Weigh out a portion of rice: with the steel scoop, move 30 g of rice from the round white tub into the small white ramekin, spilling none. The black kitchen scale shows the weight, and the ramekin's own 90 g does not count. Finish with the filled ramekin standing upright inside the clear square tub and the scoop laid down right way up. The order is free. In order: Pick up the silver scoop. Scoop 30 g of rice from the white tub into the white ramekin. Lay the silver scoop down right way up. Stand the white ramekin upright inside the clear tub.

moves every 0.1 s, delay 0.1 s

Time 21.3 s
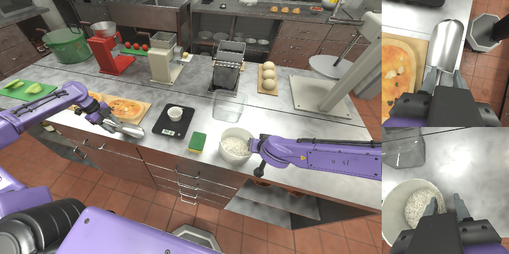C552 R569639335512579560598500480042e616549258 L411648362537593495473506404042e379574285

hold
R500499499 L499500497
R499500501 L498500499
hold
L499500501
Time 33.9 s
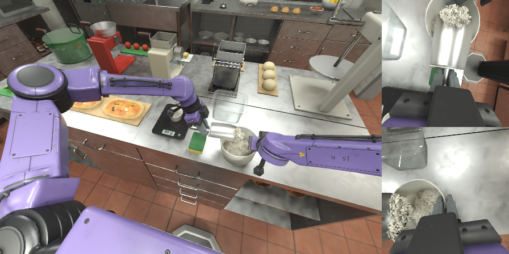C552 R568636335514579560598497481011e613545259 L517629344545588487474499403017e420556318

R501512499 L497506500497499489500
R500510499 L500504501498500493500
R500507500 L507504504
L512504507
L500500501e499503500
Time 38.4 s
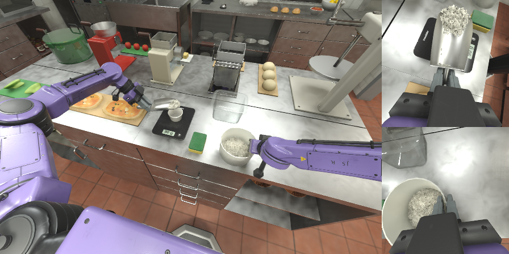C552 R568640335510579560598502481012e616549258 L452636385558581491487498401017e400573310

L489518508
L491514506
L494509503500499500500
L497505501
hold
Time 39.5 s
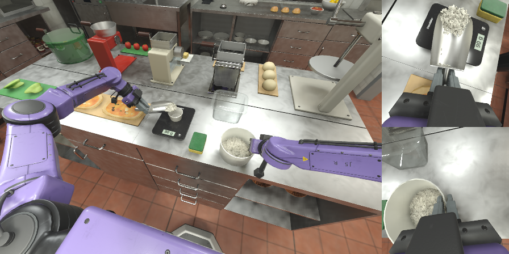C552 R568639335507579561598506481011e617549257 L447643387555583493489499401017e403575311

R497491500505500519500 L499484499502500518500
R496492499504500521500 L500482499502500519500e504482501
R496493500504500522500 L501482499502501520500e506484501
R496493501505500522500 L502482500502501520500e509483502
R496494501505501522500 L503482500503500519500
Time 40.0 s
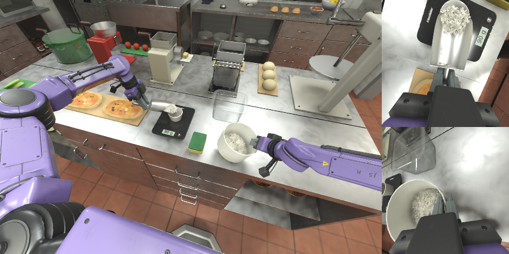C552 R566636336484573566591537482011e626556246 L446635388528596496489499401017e404567312

R497493501505501522500 L505482499503500518500
R497493500504500522500 L505483499502500517500
R497492500504500522500 L506485499502501516500
R497492500505500522500 L505487500502501515500
R497493500505500522500 L506488500502501514500
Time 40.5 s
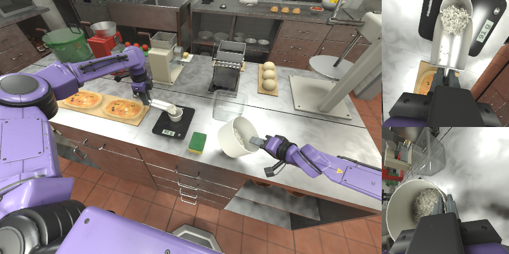C552 R564633336460559571573567485011e631566237 L448628387499600500488499401017e410559314

R497493500505500522500 L507488500502501513500
R497492500504500522500 L507488499502501513500
R498492500504500522500 L507487499502501513500
R498492500504500521500 L507488499501501513500
R498494500504500517500 L507488500501501512500
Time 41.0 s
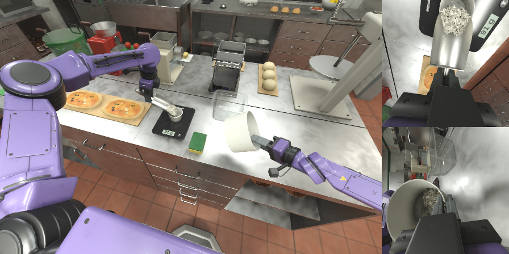C552 R563630336443536574545589491011e634575230 L451623387478597503487500401017e418553316

R500495500503500512500 L507489500501501512500
R500498499501500503500 L506491500502501510500
R500500499499500495500 L506492499502501509500e515497503
R500503499498500487500 L505492499502501508500e513498503
R501505499497500483500 L506492499501501508500
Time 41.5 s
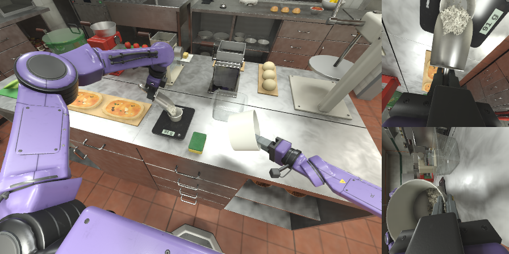C552 R563629336442533574540591492011e634578229 L455618387460591506485500401017e428550318

R502506499496500481500 L506492499501500508500
R503506499496500480500 L507493499501500509500
R503506499496500480500e495480514 L507493499502501509500
R503506499496500480500e496482512 L507493499502501508500
R502505498496500480500e493483516 L507493499501501508500
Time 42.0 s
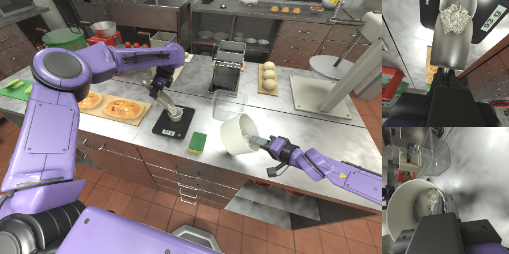C552 R564632336455553572566574487011e633569233 L457615387449585508485500401017e435548319

R502504498496500479500e493481516 L508492499501500508500
R503505499496500479500e490481520 L508493499501501508500
R503505499496500479500e488481522 L509493499502501508500
R503504499496500480500e487481522 L509494498502501508500
R503504498496500480500 L509494498502501509500
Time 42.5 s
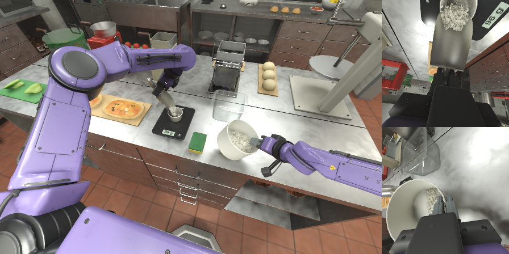C552 R566636336480571567589542482011e628559244 L462612387437577510483500401017e444547319

R504504498496500480500 L509494498501500509500
R504504498496500480500 L509494498501500508500
R504506499496499480500 L510494498501501508500
R503508499496500482500 L509494498502501508500
R502507499497500486500 L509494498502501509500
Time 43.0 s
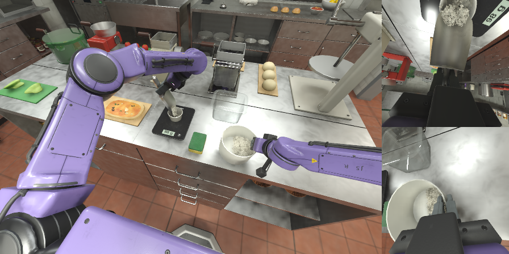C552 R568639335502578563597513481011e620550253 L465610386428569512483499402017e451548319

R501505499498500490500 L510495498502500508500
R501504498 L511495498501501509500
R501504499 L511496498501501508500
L510496499501501508500
L509496499502500507500
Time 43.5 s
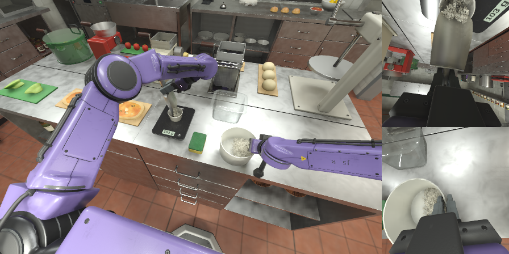C552 R568640336510579561598503481012e615547259 L470608386419557515482499402017e462551318

L507497499502500506500
L505498499501500504500
hold
L501500500
hold
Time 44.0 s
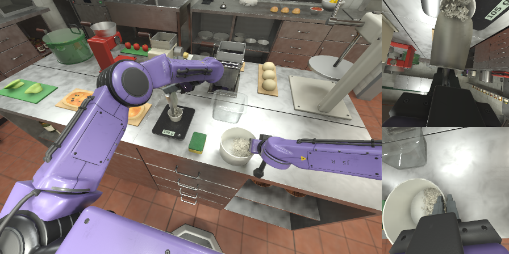C552 R568640336510579561598502481011e615547259 L473607385416552516482500402017e466552317

hold
hold
hold
hold
hold
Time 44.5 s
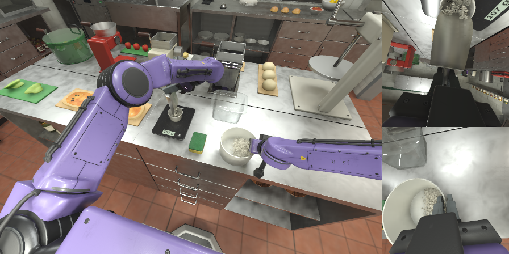C552 R568640335510579561598502481012e615547259 L473607385416552516482500402017e466552317

hold
hold
hold
hold
hold
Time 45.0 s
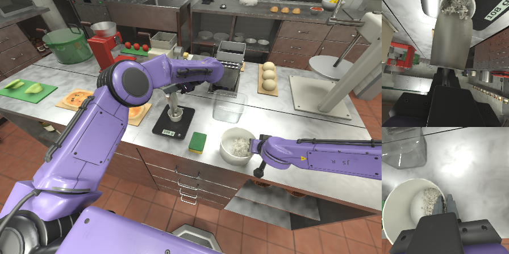C552 R568640335510579561598502481012e615547259 L473607385416552516482500402017e466552317

hold
hold
hold
hold
hold
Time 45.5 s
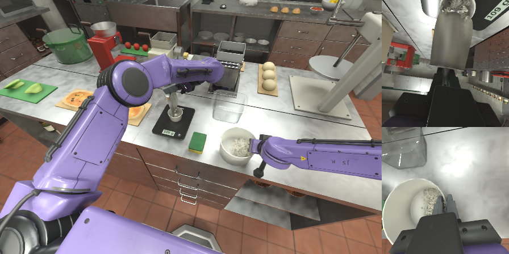C552 R568640335510579561598502481012e615547259 L473607385416552516482500402017e466552317

hold
hold
hold
hold
hold
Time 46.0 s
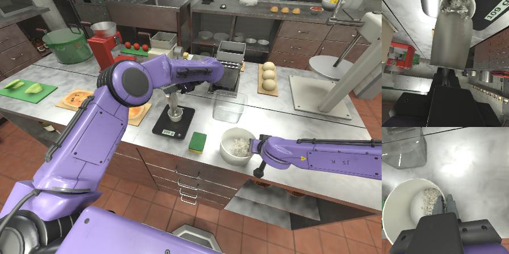C552 R568640335510579561598502481012e615547259 L473607385416552516482500402017e466552317

hold
hold
L496498501500500498500
L492497501499500495500e484494503
L485498502498499489500
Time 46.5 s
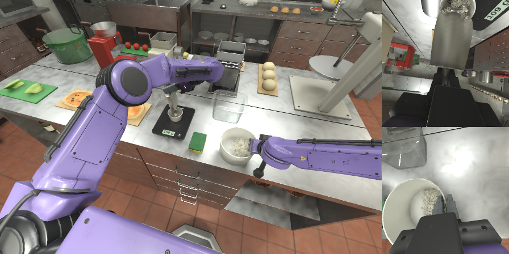C552 R568640335510579561598503481012e615547259 L472607386417554515482500402017e464551317

L480500503497499485500
L476504504496498481500
L476508503496498479500
L477511503496498479500
L478513503496499479500
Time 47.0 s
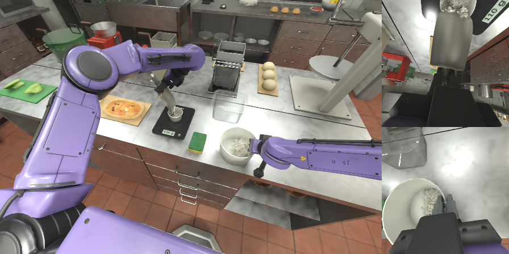C552 R568640335510579561598502481012e615547259 L462609387436576510484499401017e445546319

L480514502497499479500
L482515501497498478500e455507498
L483515501497498478500e457511497
L485514501497498479500
L487513501497498480500
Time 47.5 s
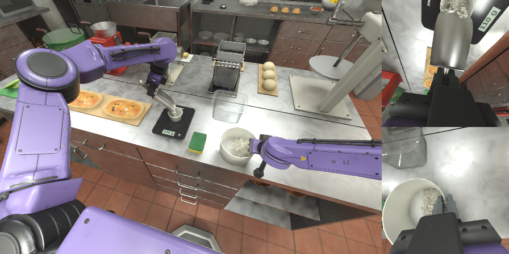C552 R568640335510579561598502481012e615547259 L454615388462592505486500401017e429548318

L490509500498498482500
L492500500498499487500
L496490499499500491500
L500483499
L503481497
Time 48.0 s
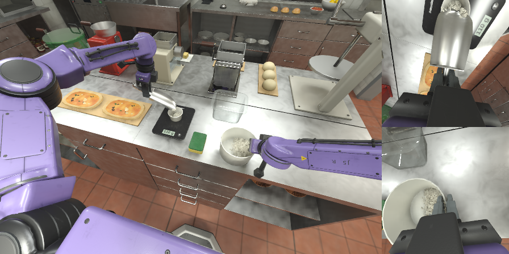C552 R568640335510579561598502481012e615547259 L450615387484599502487500401017e417551315

L510484494
L516489490
L525494484499501500500e503495499
L531496480499502500500
L536498476
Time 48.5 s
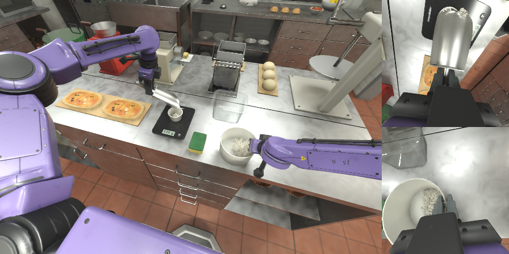C552 R568640335510579561598502481012e615547259 L457610383484599502487500401017e417548314

L539498475500502500500
L540498474500502500500
L539497474500503499500e512491500
L539497474e514493501
L539497475499502500500e516493501
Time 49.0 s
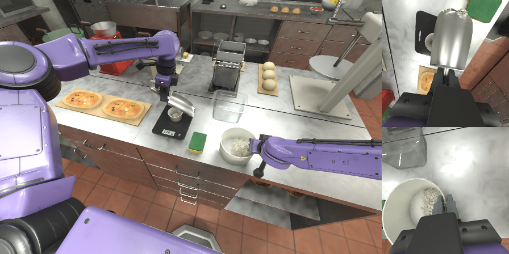C552 R568640335510579561598502481012e615547259 L477609370484599503483500401017e423543314

L539497475499502500500
L540498474
L540498474500502499500
L539498474500502499500
L539497474500503500500e524495500
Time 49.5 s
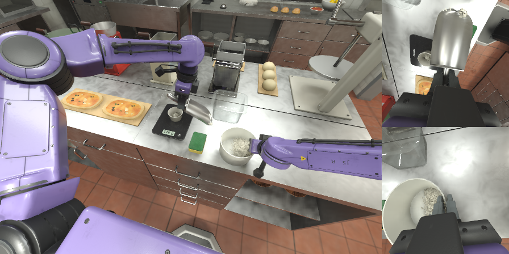C552 R568640335510579561598502481012e615547259 L495608358484599503480500402017e433538314

L539497474
L539498475499502500500
L538498476499502499500
L534498478
L528498481500502499500
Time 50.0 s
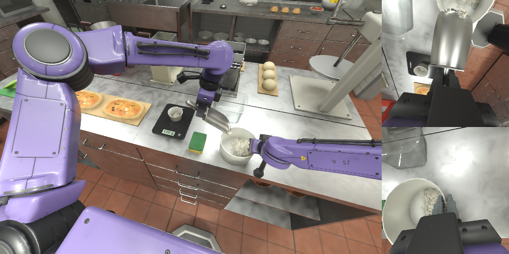C552 R568640335510579561598502481012e615547259 L513607347484599503477499403017e446536313

L519498488e513500500
L511499493
hold
L501500499
hold
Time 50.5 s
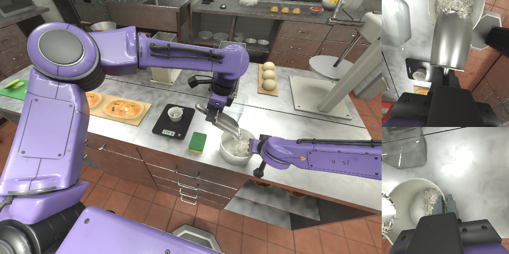C552 R568640335510579561598502481012e615547259 L518607343485599503475499403017e450536313

hold
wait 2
L499501501500500502500
L499503501501500505500
L501508500502500507500
L504513499503500509500
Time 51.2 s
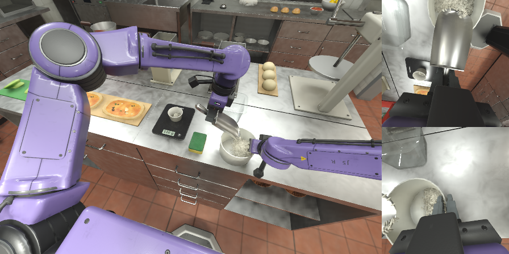C552 R568640335510579561598502481012e615547259 L518607344482598503476499403017e451536313

L511515497504500513500
L517514496504500517500
L521515494505500518500
L521518494504500515500
L518522495503501510500
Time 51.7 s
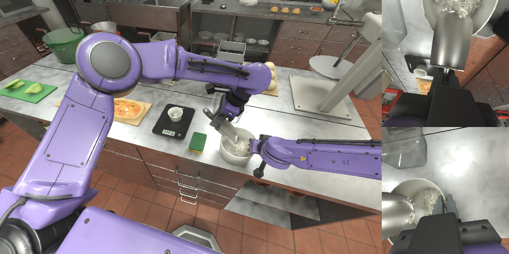C552 R568640335510579561598502481012e615547259 L524614342459591509476499403017e474541308

L514525496502501505500
L512525497500500499500e511519503
L511524497499500494500
L512521497497500488500
R500500500500500497500 L512518497496500485500
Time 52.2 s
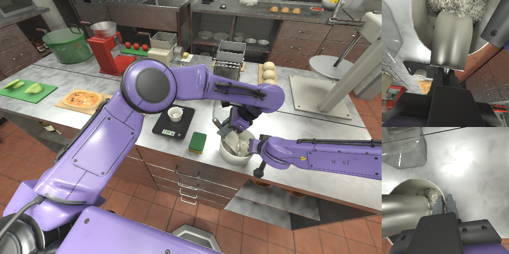C552 R568640335510579561598503481012e615547259 L531625340456589510476499403017e480548309

R500496501499500495500 L510512497496500483500
R499490501499500492500 L507507497496500483500
R498483501498500490500 L503498499496500484500
R498478500498500490500 L500491500496500487500
R498480500 L498487501497500491500
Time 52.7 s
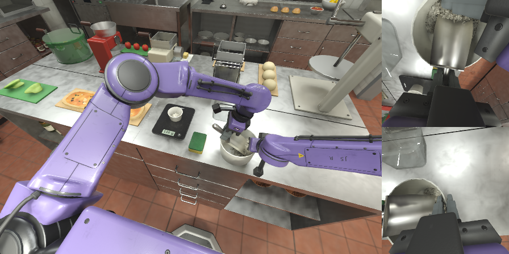C552 R568636335517579559598494480011e610541260 L534629339480598504476499403017e468546314

R499487500 L497487500498500494500
R500494500501500502500 L493490501498500494500e477497506
R501500500501500504500e508506496 L488493503498500491500
R501504500501500504500e508509498 L482495505497500489500
R499505500501500503500e506508499 L478496505497500488500
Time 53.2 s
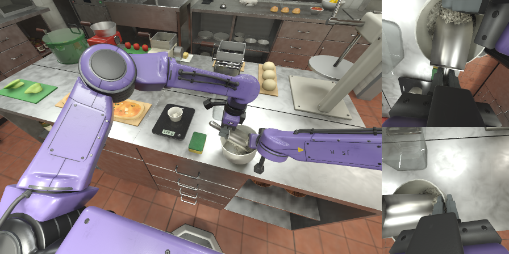C552 R568632335519579559598491481011e609540259 L532625340491600501475499403017e459545316

R499505499501500503500e505508499 L477498505496500487500
R500506499501500503500 L478501505496500486500
R501506499501500503500 L480505505496500485500
R501506499 L482507504495500483500
R500505499501500502500 L485509504495500482500
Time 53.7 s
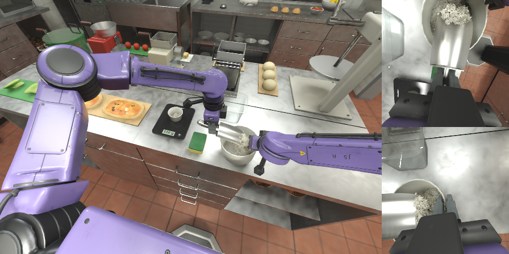C552 R568635336515579560598496480011e612543259 L521625342515599495475499403017e434549319

R499504499501500502500 L488509503495500481500
R500503499500500502500 L491510502494500480500
R501503500500500502500 L494509501494500480500
R501505500 L495509501495499481500
R500508500 L496507501496499484500
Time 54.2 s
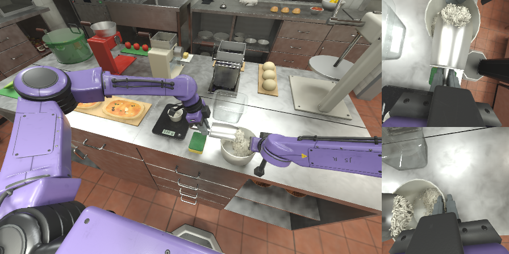C552 R568637335512579560598500481011e615545258 L517629344544589487474498403017e417561318

R500509499 L497506501497500489500
R500509499 L499504501498500493500
R501507500500500498500 L507505504
L512504506e509507505
L501500500
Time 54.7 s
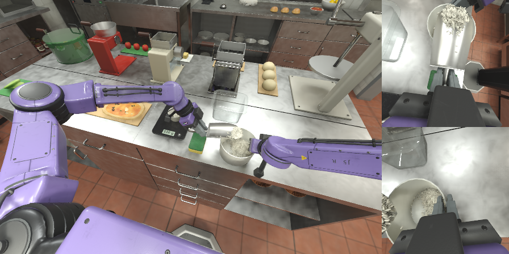C552 R568640335509579560598503481012e615547258 L517632345556581484475499403017e414567318

L486496494
L493497497500500499500
L509502505
R500501501 L510502505
L498500500
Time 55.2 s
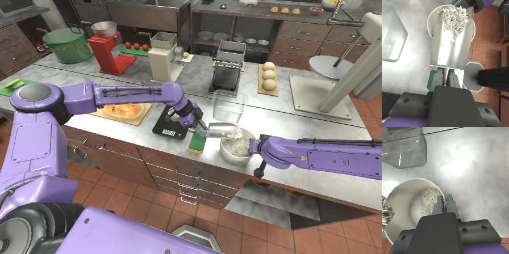C552 R569640335510579560598502481012e616547259 L518632345557581484474499403017e415567318

L491497496
hold
hold
L500500500
hold
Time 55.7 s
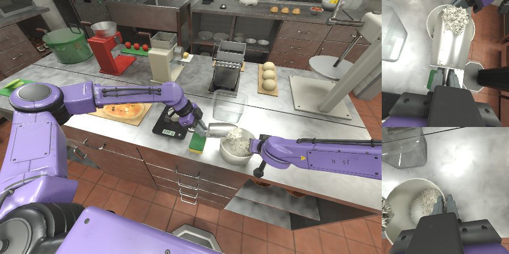C552 R568640336510579560598502481012e615547259 L516631344557581484475499403017e412567317

hold
hold
hold
hold
hold
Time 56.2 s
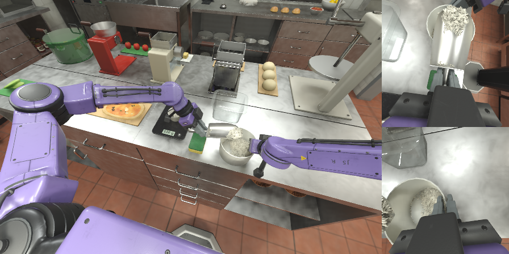C552 R568640335510579560598503481012e615547259 L516631344557581484475499403017e412567317

hold
L497499501
L494499504
L487500508500499500500
L480500513
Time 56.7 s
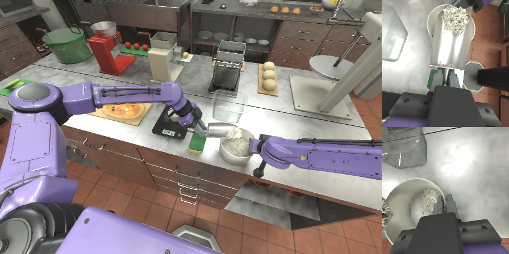C552 R568640335510579560598503481012e615547259 L514631345557581484475499403017e410567316

L471500519500498500500
L464500524500498500500
L460500526500497500500e481507489
L459500526e482508489
L459500526500498500500
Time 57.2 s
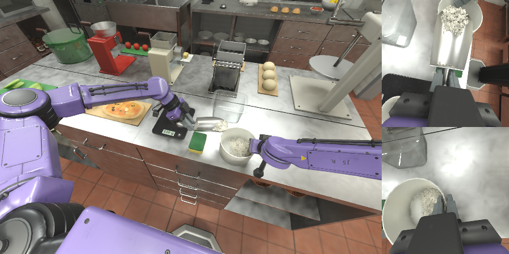C552 R568640335510579560598503481012e615547259 L500631354557581486478499402017e402569311

L459501526500498500500
L459500527500497500500
L459500527500497500500
L459500527500497500500
L459500527
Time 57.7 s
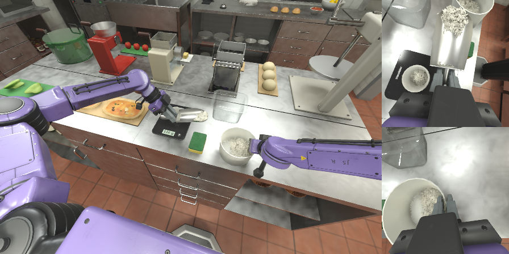C552 R568640335510579560598503481012e615547259 L480632366558581488482499402017e398571308

L459501526500498500500
L460501526500497500500
L460501526500497500500e501506502
L462502525500497500500
L467506521
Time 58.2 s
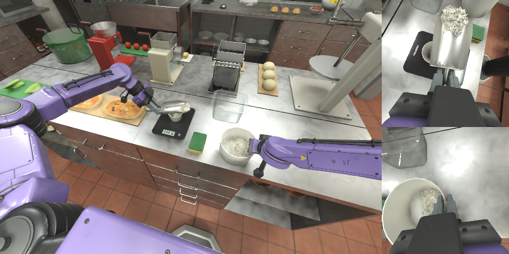C552 R568640335510579560598503481012e615547259 L461632378558581490485499401017e398573308

L473510518500498500500
L480515514
L484518510
L488519508
L489518507500499500500
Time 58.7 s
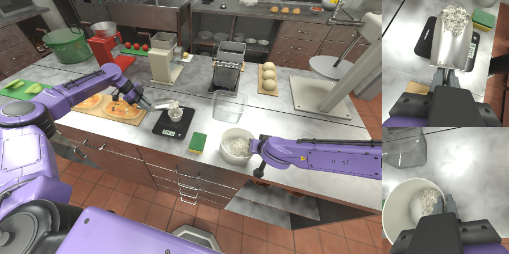C552 R568640335510579560598503481012e615547259 L451637385558581491487498401017e400575310

L492514506
L494510504
hold
hold
L500500500
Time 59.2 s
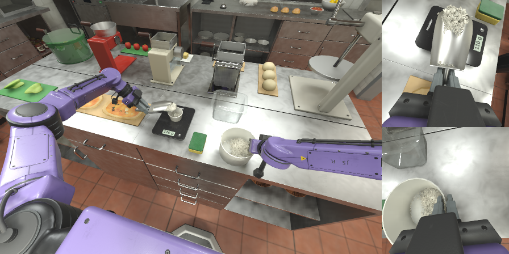C552 R568640335510579560598503481012e615547259 L447644387558581492488498401017e403578312

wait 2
L499498500501500503500
L498495500501500506500
L498490500502500511500
L498487500502500515500
L499484500502500518500
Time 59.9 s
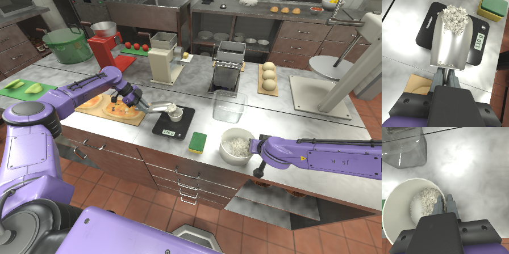C552 R568640335510579560598503481012e615547259 L447642387550586493488499401017e402574311

L500483501502500519500
L501482501502500520500e507484503
L502482500502501520500
L504482500503501520500
L505482500503500519500
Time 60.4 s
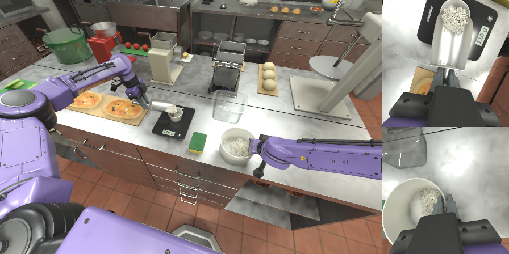C552 R568640335510579560598503481012e615547259 L446635388524597496489499401017e404567312

L506483500503500518500
L506485500502501516500
L506486500501501515500
L506487500501501514500
L507487500502501514500
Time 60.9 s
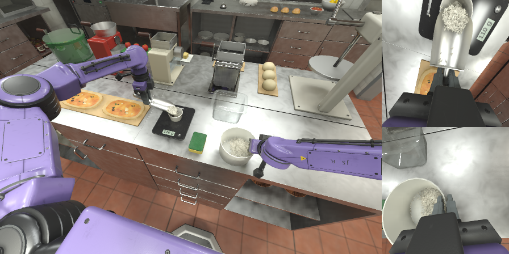C552 R568640335510579560598503481012e615547259 L449627388496600500488499401017e411560315

L507487500502501513500
L508486500502501513500
L508486500502501513500
L508487500502501512500e519492504
L507488500502501511500e518495505
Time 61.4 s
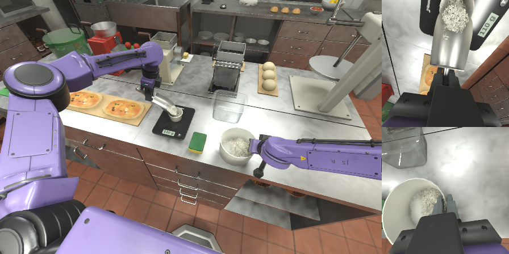C552 R568640335510579560598503481012e615547259 L452621388474596503487500401017e420554317

L506490500501501510500
L506491500501501509500
L506492500501501509500
L507492500501501509500
L507492499501500508500
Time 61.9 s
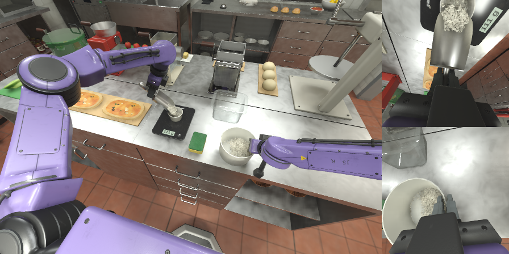C552 R568640335510579560598503481012e615547259 L455616388457590506485500401017e430551319

L507492499501500508500
L507492500502500508500
L507493500502501508500
L506495500501501506500
L504496499500501504500
